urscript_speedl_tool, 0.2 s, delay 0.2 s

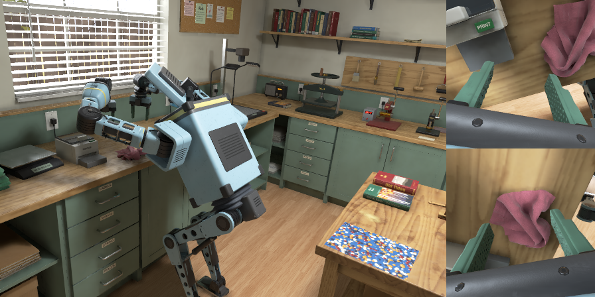R -437 530 1912, -5 100 5, 99 6 -14, 71. L -579 531 1740, -2 100 7, 90 -1 43, 65. Base. Camera 735, 2 34 94, 100 -7 0

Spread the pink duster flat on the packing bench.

speedl(in_tool([0.003, 0.026, 0.017, -0.03, -0.04, 0.66]), a=5) # right
rq_move(107) # right
speedl(in_tool([0.030, 0.017, 0.021, -0.02, 0.00, 0.31]), a=5) # left
rq_move(106) # left
set_base([0.000, 0.000, 0.00])
